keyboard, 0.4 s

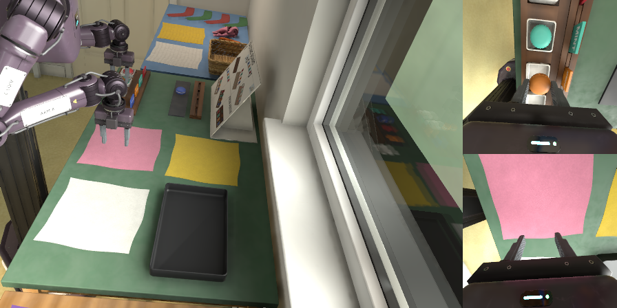R -266 759 967, -1 100 0, 100 1 1, 61. L -351 762 1391, 0 100 0, 100 0 0, 44. Base. Camera 846, 10 61 78, 99 -16 0

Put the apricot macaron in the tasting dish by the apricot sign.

L> a4 f36 w1 x2
